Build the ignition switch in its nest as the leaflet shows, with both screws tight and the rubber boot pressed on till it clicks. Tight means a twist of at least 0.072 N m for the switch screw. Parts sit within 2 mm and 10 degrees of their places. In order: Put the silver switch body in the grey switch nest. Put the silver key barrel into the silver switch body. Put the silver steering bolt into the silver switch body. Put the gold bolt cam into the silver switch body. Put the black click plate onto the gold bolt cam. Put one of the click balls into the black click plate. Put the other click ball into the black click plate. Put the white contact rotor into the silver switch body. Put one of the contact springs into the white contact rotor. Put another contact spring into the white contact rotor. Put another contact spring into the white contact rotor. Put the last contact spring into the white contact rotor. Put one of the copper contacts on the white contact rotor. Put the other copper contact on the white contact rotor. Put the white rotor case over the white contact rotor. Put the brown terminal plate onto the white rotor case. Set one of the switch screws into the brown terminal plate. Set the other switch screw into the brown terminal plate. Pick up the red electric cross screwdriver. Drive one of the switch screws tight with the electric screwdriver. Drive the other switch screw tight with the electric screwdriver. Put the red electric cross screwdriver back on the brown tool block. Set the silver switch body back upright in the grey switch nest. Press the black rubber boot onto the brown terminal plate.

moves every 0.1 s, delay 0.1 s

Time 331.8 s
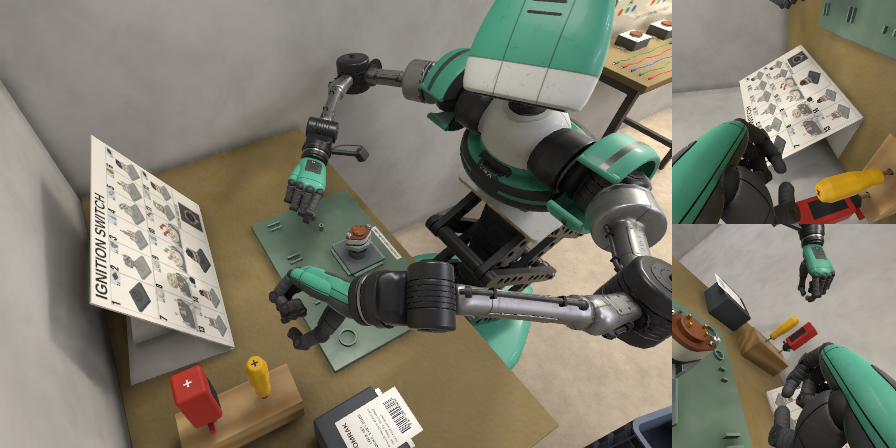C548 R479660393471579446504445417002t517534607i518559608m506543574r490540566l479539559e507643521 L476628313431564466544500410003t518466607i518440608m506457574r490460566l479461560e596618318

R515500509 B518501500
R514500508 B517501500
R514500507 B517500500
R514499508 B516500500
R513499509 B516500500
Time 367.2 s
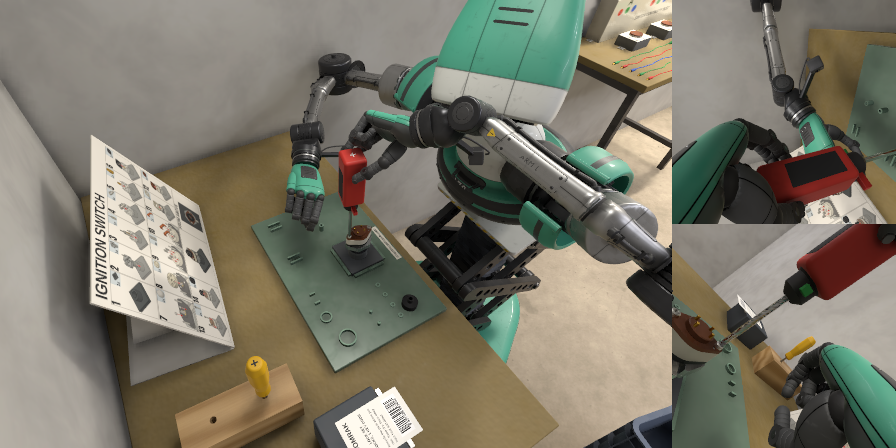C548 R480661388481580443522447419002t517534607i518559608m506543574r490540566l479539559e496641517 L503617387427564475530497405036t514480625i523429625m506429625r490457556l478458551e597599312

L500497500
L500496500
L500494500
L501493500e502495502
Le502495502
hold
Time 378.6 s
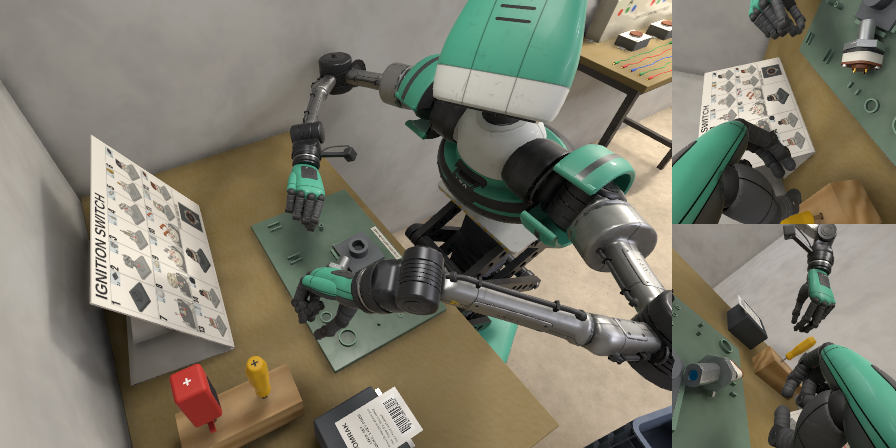C548 R480661388481580443522447419002t517534607i518559608m506543574r490540566l479539559e496641517 L491647327460587471556498417023t515472624i524434625m506433625r490460566l479461559e603618305

L542524531509495488500i500499500e523503499
L542523531510495488500e522506499
L541523530510495488500e522506499
L542524530510494488500
L542524530510494488500
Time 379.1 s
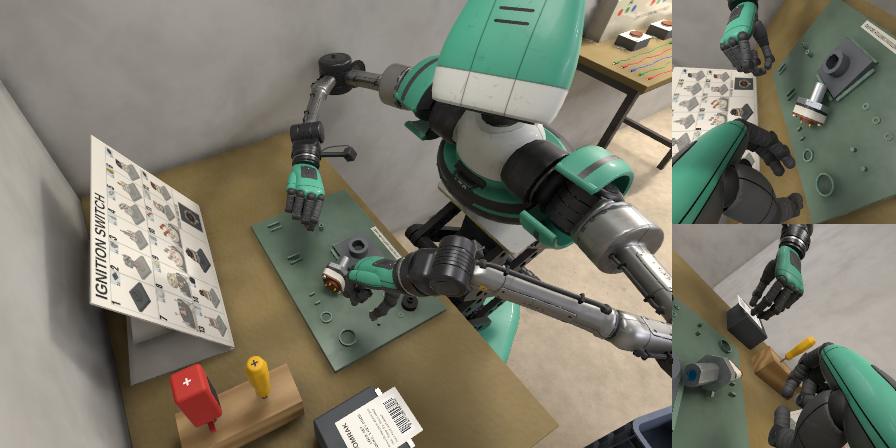C548 R480661388481580443522447419002t517534607i518559608m506543574r490540566l479539559e496641517 L513659343481597483564499423026t515473625i524433625m506433625r490460566l479461560e615621304

L542524530510495489500
L538523528510495490500
L533520524509496491500
L524517517507497493500
L515514511504498496500
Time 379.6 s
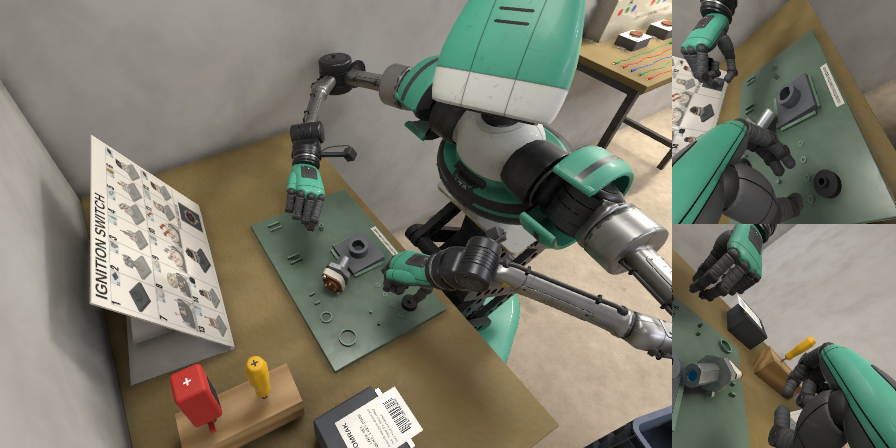C548 R480661388481579442522447419002t517534607i518559608m506543574r490540566l479539559e496641517 L532671356497600497570500428026t515473625i524433625m506433625r490460566l479461560e625627305

L507508505
hold
hold
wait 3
L500501500
hold
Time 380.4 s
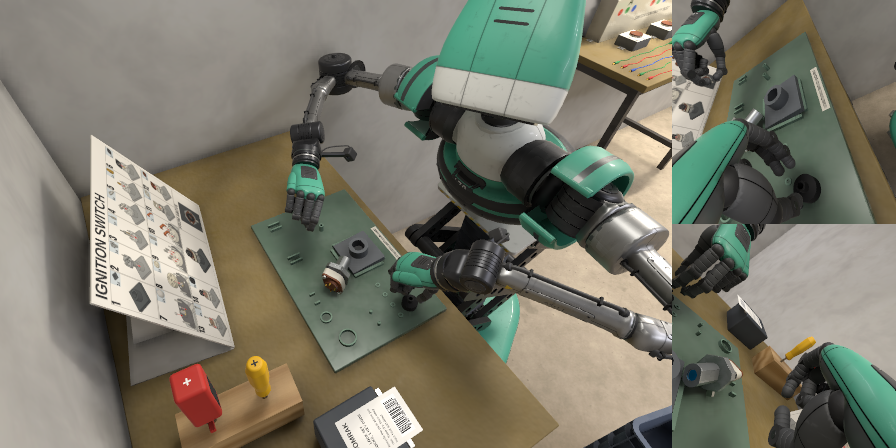C548 R480661388481580443522447419002t517534607i518559608m506543574r490540566l479539559e496641517 L534673357499600498570499429026t515473625i524433625m506433625r490460566l479461560e626627306

hold
hold
L496493500t500503500i500498500m500498500
L491488501501499499500t500508500i500492500m500492500
L484489503505496497500t500513500i500487500m500487500
L477494504509493494500t500514500i500486500m500486500e474491496
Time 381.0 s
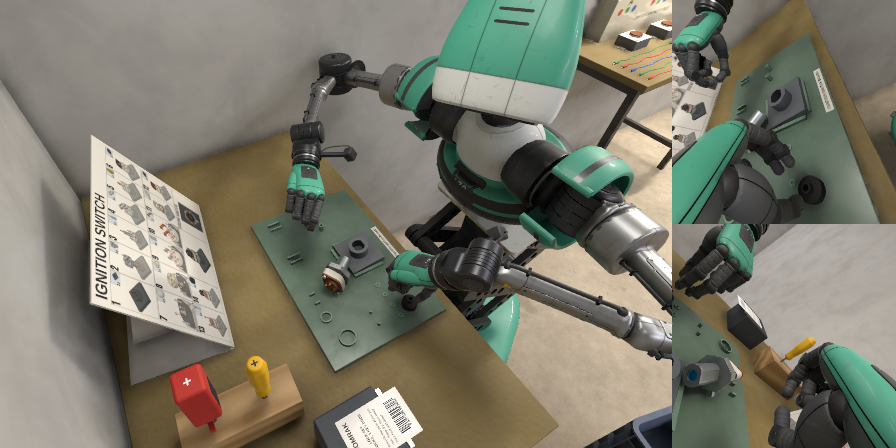C548 R480660388481580443522447419002t517534607i518559608m506543574r490540566l479539559e496641517 L531670358500600499571500430036t515478625i524427625m507427625r490460566l479461560e622626305

L469496504512491492500e468490496
L462496505513490492500e463491497
L459496506514489493500e462495499
L458496507515489494500e462499501
L458496506515489494500e466500502
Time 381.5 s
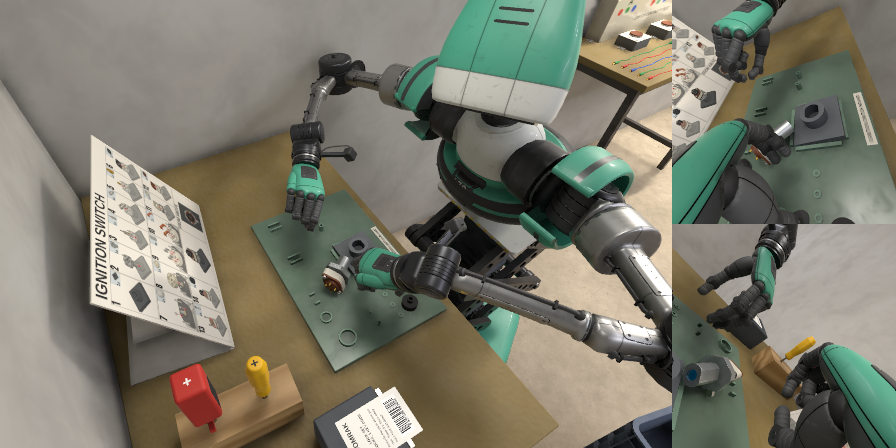C548 R480661388481580443522447418002t517534607i518559608m506543574r490540566l479539559e496641517 L514668361511597522582504443059t515490625i524416625m507416625r490460566l479461560e604622304

L459496506515489494500
L464497505514489495500
L470498505512490497500
L480504503508494499500
L489509502504497500500
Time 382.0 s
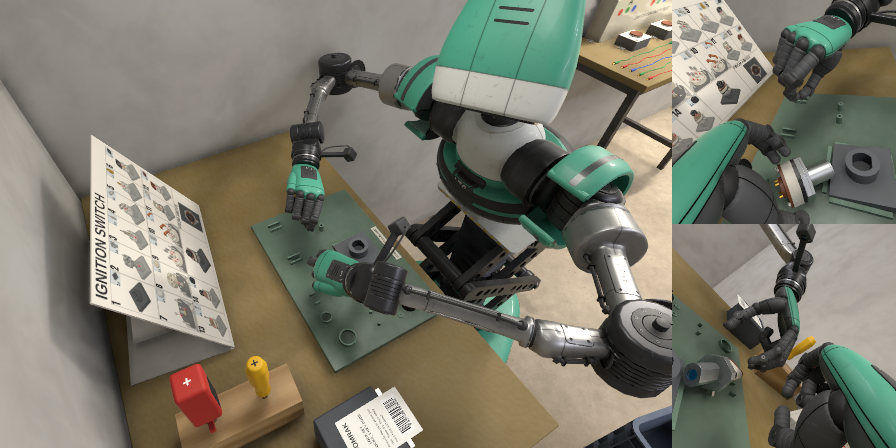C548 R480661388481580443522447418002t517534607i518559608m506543574r490540566l479539559e496641517 L496666365514587547591507459059t515490625i524416625m507416625r490460566l479461560e590625306

L496508501
hold
L501500500
hold
hold
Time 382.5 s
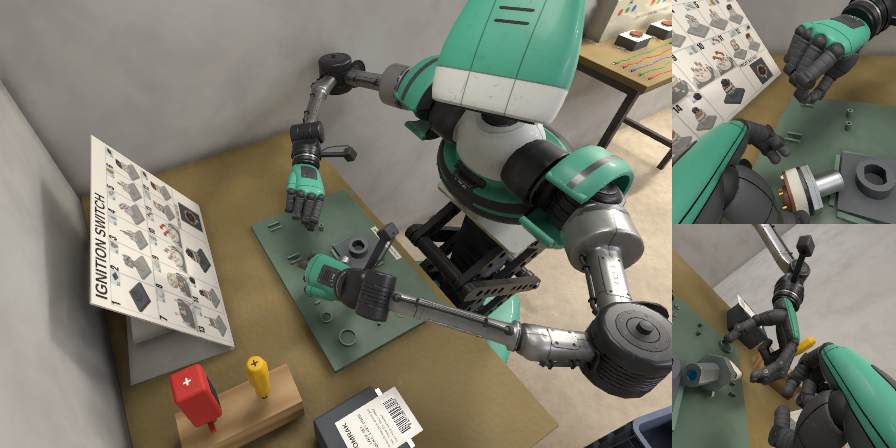C548 R480661388481580443522447419002t517534607i518559608m506543574r490540566l479539559e496641517 L494669366513586549592508461059t515490625i524416625m507416625r490460566l479461560e590626306

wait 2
Lt500503500i499497500m499505498
Lt500509501i496490501m498519489
Lt500516500i494486501m499537469
Lt500517498i494484498m500532461
Lt500512497i495490497m501517464
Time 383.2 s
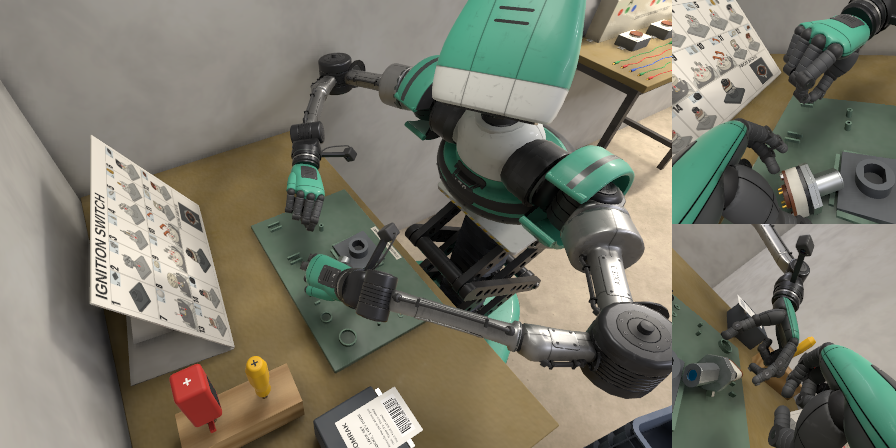C548 R480661388481580443522447419002t517534607i518559608m506543574r490540566l479539559e496641517 L494669366513587548592508461064t515504625i519402626m505447603r490460566l479461560e590626306

Lt500506498
Lm501501492
Lm501500497
hold
hold
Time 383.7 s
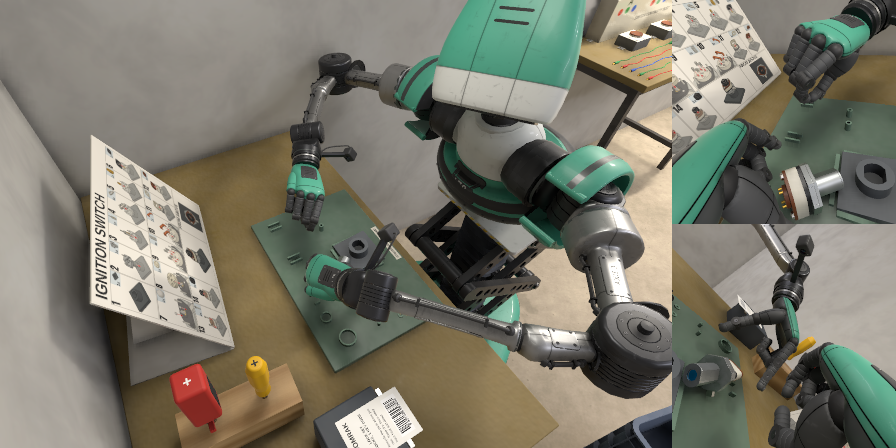C548 R480661388481580443522447419002t517534607i518559608m506543574r490540566l479539559e496641517 L494669366513587548592508461070t515512623i515398625m507456574r490460566l479461560e590626306

hold
Lt503486502i506494499m499504502r500502503
Lm499499506r499499508
Li505498499m499497508
Lt501496500i502504501m499497508r498498508
Li500506502m500496508r499497508
Li500507502m500495508r499497508
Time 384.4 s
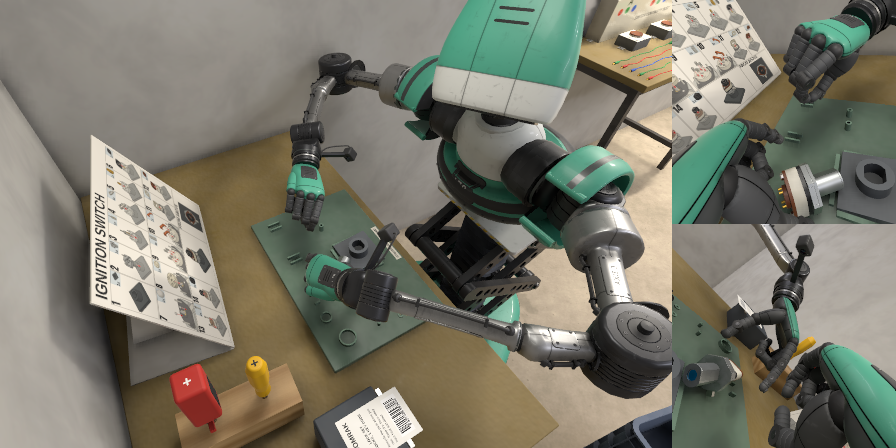C548 R480661388481580443522447419002t517534607i518559608m506543574r490540566l479539559e496641517 L494669366513587548592508461057t518498625i522396624m505455584r489459577l479461560e590626306

Lm500495508r500496508
Li500502500m500494508r500495508
Li500502500m500493508r500494508
Li500502500m500493507r500494508
Li500503500m500492507r500493507
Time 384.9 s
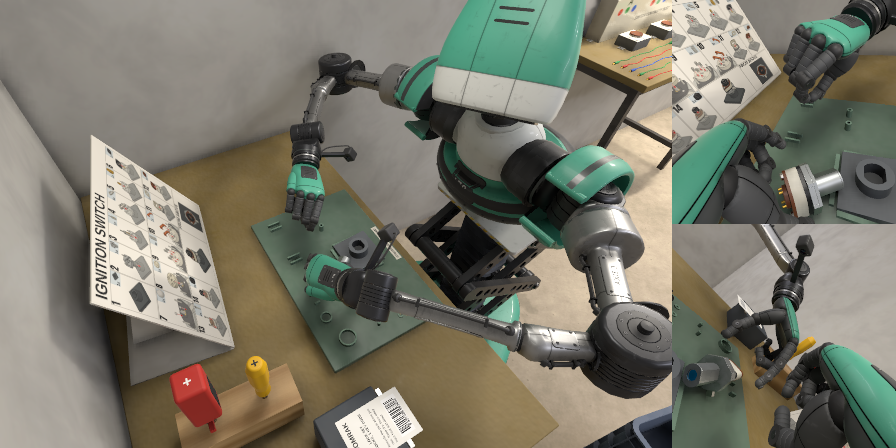C548 R480661388481580443522447419002t517534607i518559608m506543574r490540566l479539559e496641517 L494669366513587548592508461058t518498624i522403626m505445597r488452590l479461560e590626306

Li500503500m499491507r500492507
Li500503500m500491506r500492507
Li500504500m500490506r500491506
Lm500490505r500491506
Lm500489505r500490505
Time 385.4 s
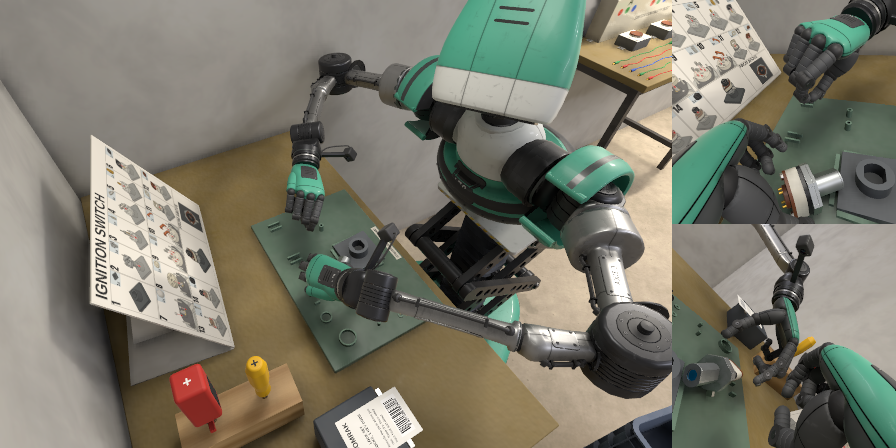C548 R480661388481580443522447419002t517534607i518559608m506543574r490540566l479539559e496641517 L494669366513587548591508461063t518497625i521408626m505431608r488439602l479461560e590626306

Lm499489504r500490504
Lm500491503r500492504
Lm500493503r500495503
Lm500496503r500496503
Lm500497503r500497503
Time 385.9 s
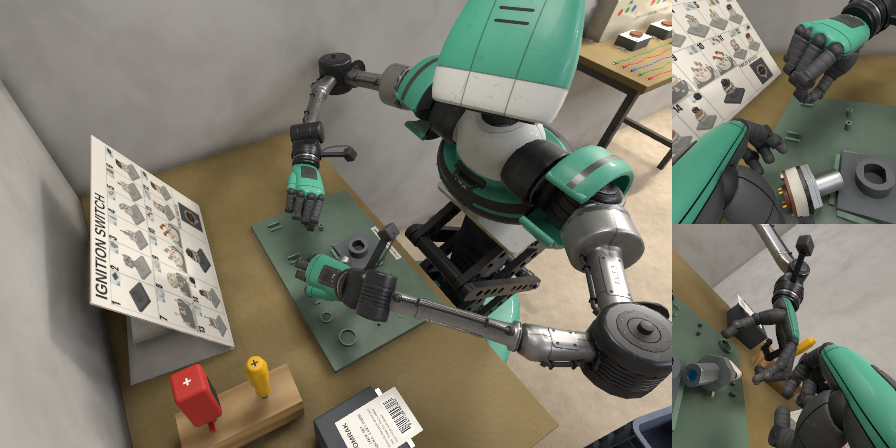C548 R480661388481580443522447419002t517534607i518559608m506543574r490540566l479539559e496641517 L494669366513587548592508461070t518497625i521409626m505416614r488426609l479461560e590626306

Lm500497503r500497503
Lm500496503r500497503
Lm500496503r500497503
Lm500496502r500496503
Lm500496502r500496502
Lm500496502r500496502
Lm500496502r500496502
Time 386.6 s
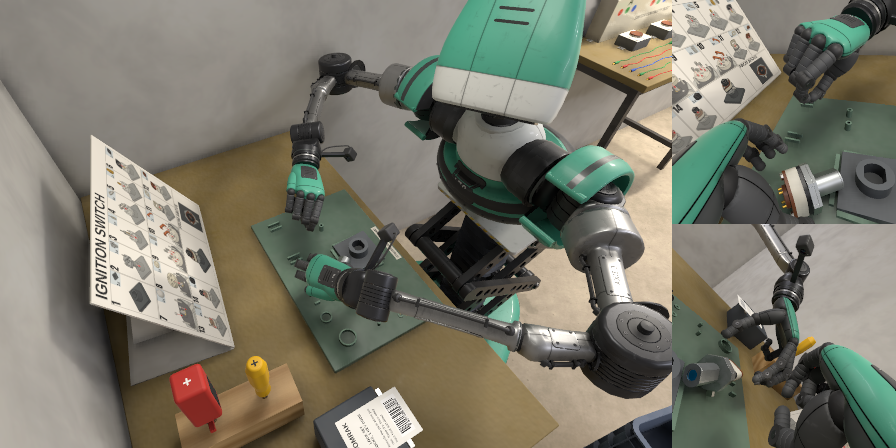C548 R480661388481580443522447419002t517534607i518559608m506543574r490540566l479539559e496641517 L494669366513587548592508461075t518498624i521409626m504405622r488416616l479461560e590626306

Lm500496502r500496502
Lm500496502r500496502
Lm500496502r500496502
Lm500495501r500496502
Lm500495501r500496502
L500503502500499500500m500495501r500496501
L501509505500498499500m500496501r500495501
L502514507500496499500r500495501
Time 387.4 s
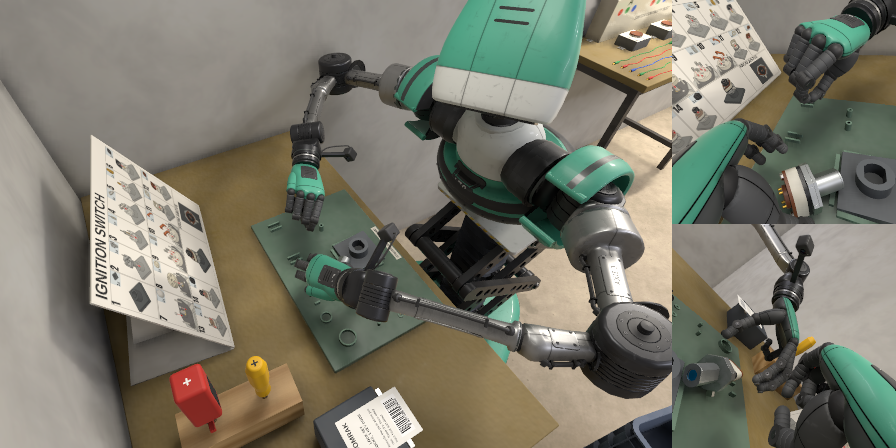C548 R480661388481580443522447419002t517534607i518559608m506543574r490540566l479539559e496641517 L494670366513587549592508461080t518497625i521409626m504395625r488407620l479461560e590626306

L502515507500496499500r500496501
L502513506500497499500r500496501e500499500
L502511506r500495500e499498500
L502509506r500495500
L502509505r499495500
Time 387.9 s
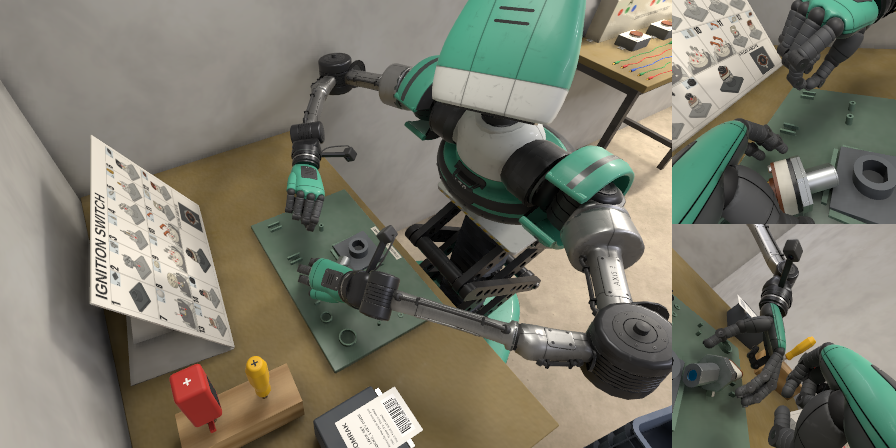C548 R480661388481580443522447419002t517534607i518559608m506543574r490540566l479539559e496642517 L495676369512586549594506466081t518497625i521409626m504393625r488398622l479461560e589627306

L501506504r499496500
hold
Lr500499500
L500500500
hold
Lt501492500i500507500
Lt503477500i500515500
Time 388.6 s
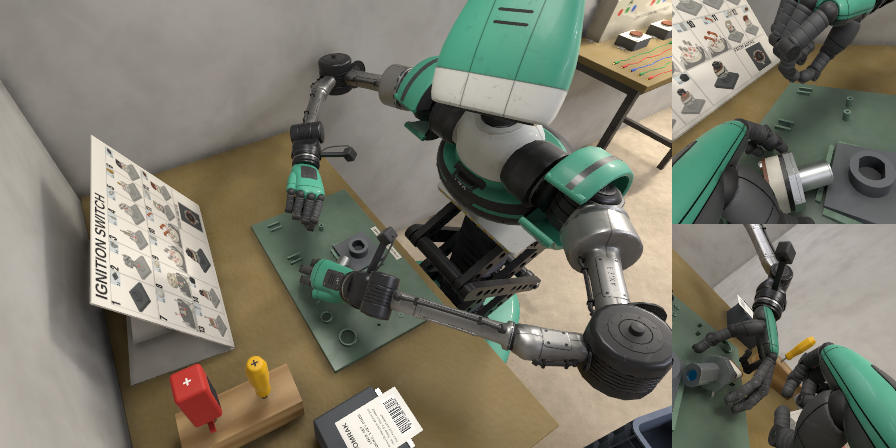C548 R480661388481580443522447419002t517534607i518559608m506543574r490540566l479539559e496642517 L496679371512586549594507466081t518497624i521409626m504393625r487393621l479461560e589627306

Lt501478502i502507502
Lt501481501i502507502
Lt500477498i502507501
Lt499471495i501507501
Lt498471494i500507501
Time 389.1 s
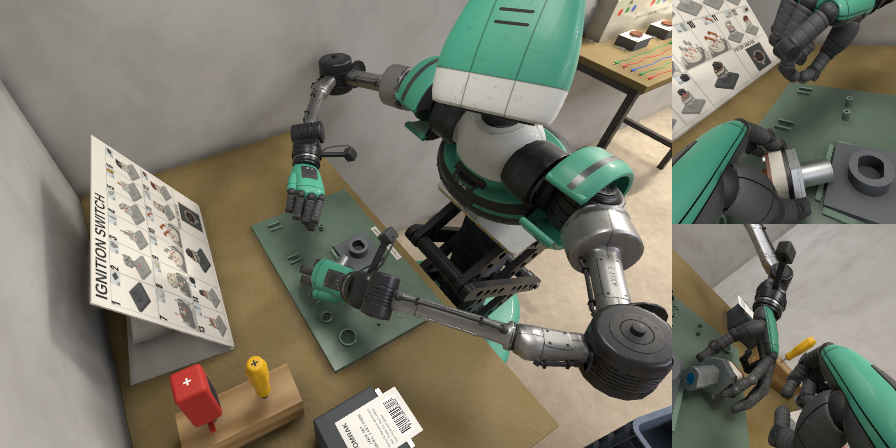C548 R480660388481580443522447419002t517534607i518559608m506543574r490540566l479539559e496642517 L496678371512586549594507466060t520480627i524417628m504393625r487393621l479461560e589627306

Lt498471494i499508501
Ri499500499 Lt497471493
Lt496471492i499511501
hold
Lt497484496i499512501
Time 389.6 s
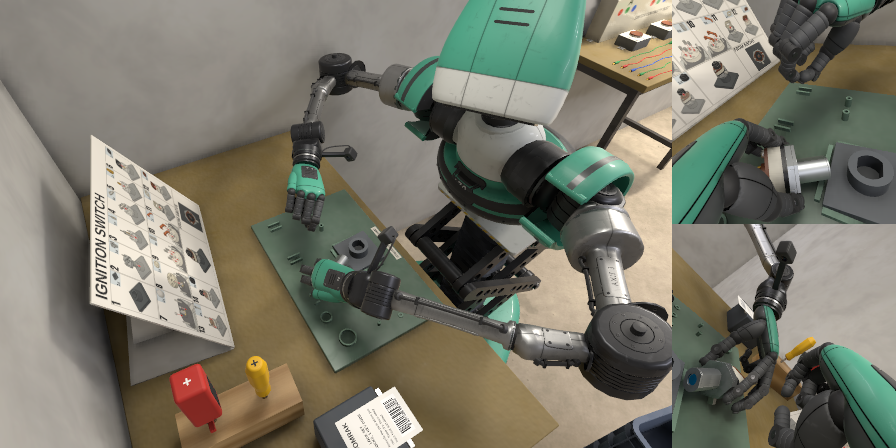C548 R480660388481579443522447419002t517534607i519560608m506543574r491540567l478539559e496642517 L496678371512586549594506465057t514473627i526409628m504393625r487393621l479461560e589627306

Lt498481495i499510501
Lt498477494
L499500500t499471493i500508501
L499498500t499471492
L499496500t499471492i499508501
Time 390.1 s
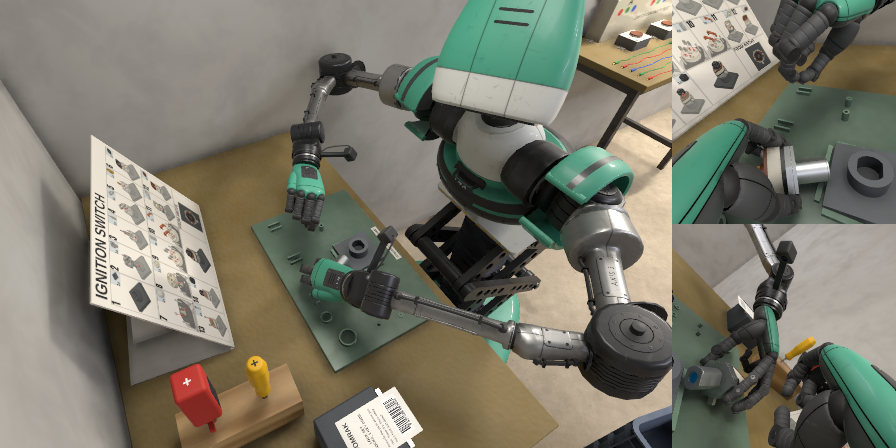C548 R480660388481579443522447419002t517534607i519560608m506543574r491540567l478539559e496642517 L496678371513586549594506466056t512473627i526409628m504393625r487393621l479461560e589627306

L499494500t501472492i498510502
L499492499t503473493i498510502
L500492500t507477494i499511502
L500493500t510483496i499511502
Lt511489499i499510502
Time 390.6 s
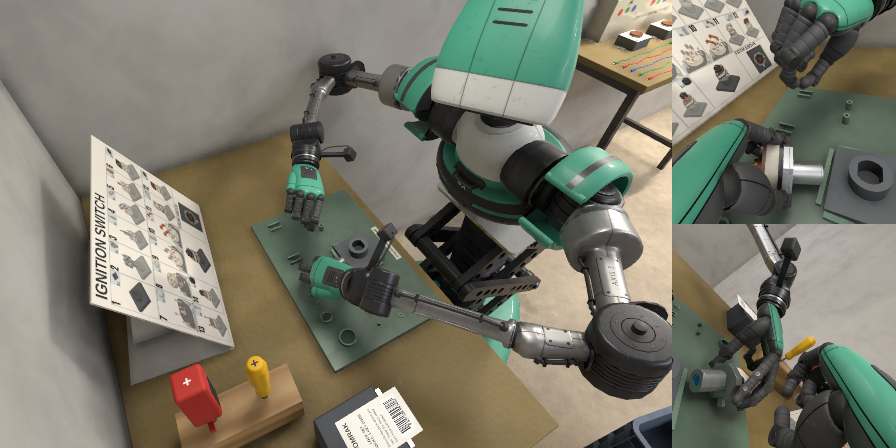C548 R480661388481580443522447419002t517534607i519560608m506543574r491540567l478539559e496642517 L496676371512586549594506466053t503466625i529402627m504393625r487393622l479461560e589626306

Lt510493499i498508502
Lt510495499i499507501
Lt508498499i499507501
Lt505497499
Lt503494498i500504501
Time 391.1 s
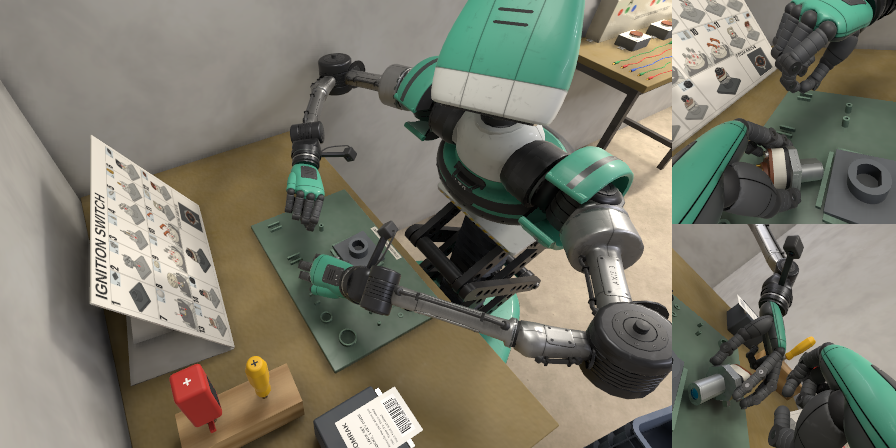C548 R480660388481579443522447419002t517534607i518560608m506543574r490540566l479539559e496642517 L496675371512586549594507466052t516468626i529408628m504393625r487393622l479461560e589626306

Lt502490497i500504501
L501501500t501488496i500505501
hold
hold
Lt498492498
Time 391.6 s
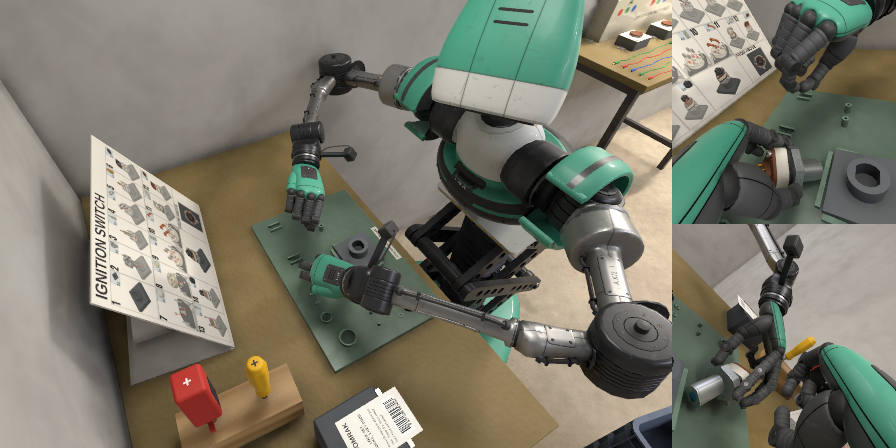C548 R480661388481579443522447419002t517534607i519561608m506543573r491540567l478539559e496642517 L496675371512586549594507466049t518464625i530407628m504393625r487393622l479461560e590626306

Lt498487496
Lt498482494
Lt498480493i499507501
Lt498480492
Lt498480492
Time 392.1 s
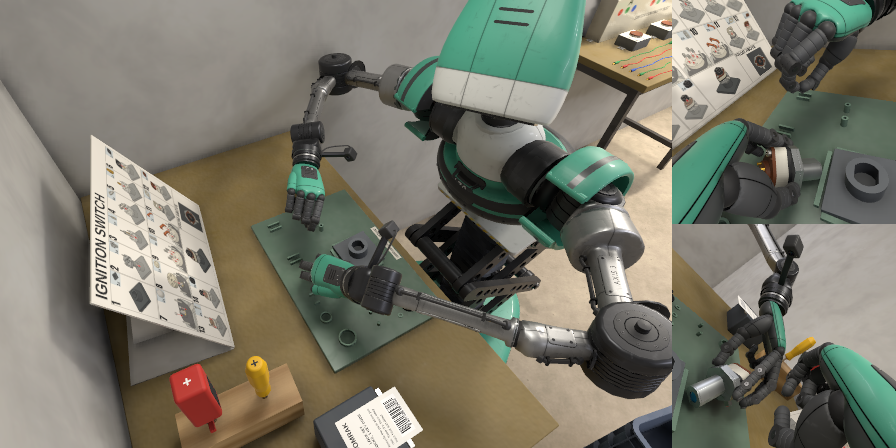C548 R480660388481579443522447419002t517534607i519561608m506543573r491540567l478539559e496642517 L496675371512586549594506466047t516461624i530406628m504393625r487393622l479461560e590626306

hold
hold
L499501500
hold
hold
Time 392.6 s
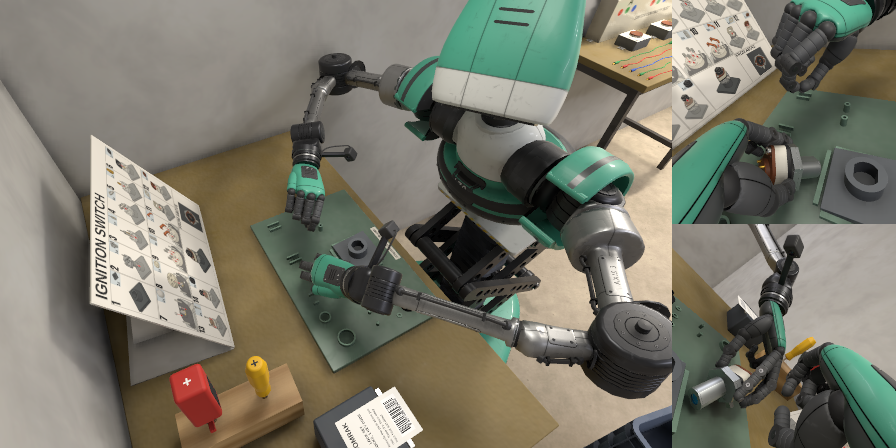C548 R480661388481579443522447419003t517534607i519561608m506543573r491540567l478539559e496642517 L496675371512586549594506466042t513456623i531405627m504393625r487393622l479461560e590626306

Lt498505501i498509502
Lt499506501i499508502
Lt498510502i500501500
Lt497516500i500497499
Lt495521500i498498499
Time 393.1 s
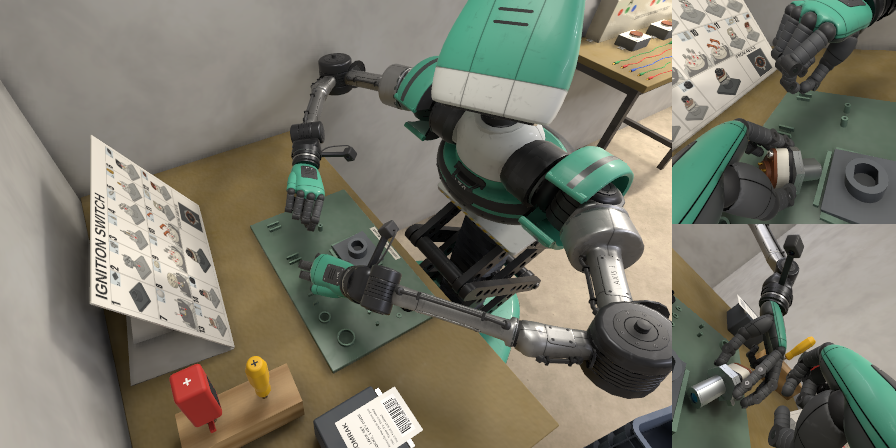C548 R480661388481580443522447419002t517534607i518560608m506543574r490540567l479539559e496642517 L496675371512586549594507466049t512464624i531407628m504393625r487393622l479461560e590626306

Lt493532500i496498500
Lt495526500i494497500
Lt497519499i494494499
Li495491497
hold
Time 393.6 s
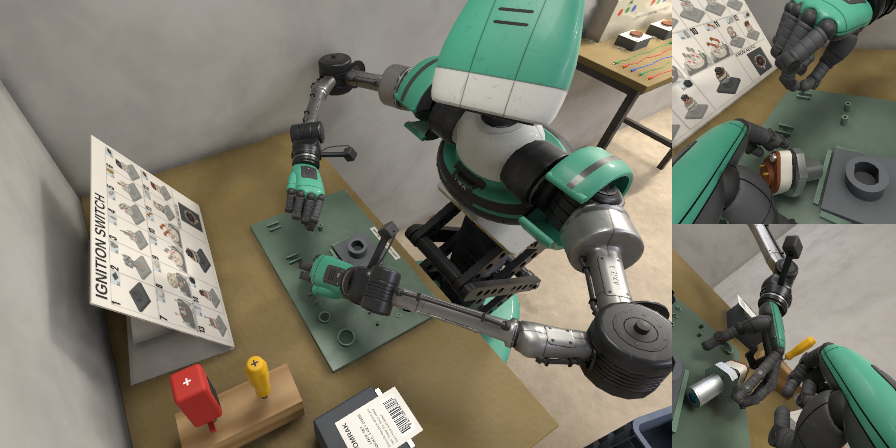C548 R480661388481580443522447419002t517534607i518560608m506543574r490540566l479539559e496642517 L496675371512586549594507466089t504501624i524401626m504393625r487393622l479461560e590626306

hold
Li499495499
hold
hold
hold
